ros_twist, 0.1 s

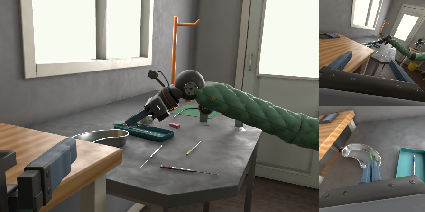R 965 -377 73, 78 24 -57, 29 -96 0, 4. L 797 208 207, 35 -93 -8, -93 -35 5, 110. Camera 582 379 305, 35 -91 -21, -93 -37 4

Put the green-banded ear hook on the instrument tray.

right_twist: {linear: {x: 0.032, y: -0.162, z: -0.031}, angular: {x: -0.02, y: -0.03, z: -0.77}}
right_gripper: {position: 0.000}
left_twist: {linear: {x: 0.000, y: -0.001, z: 0.000}, angular: {x: 0.00, y: 0.00, z: 0.00}}
left_gripper: {position: 0.110}
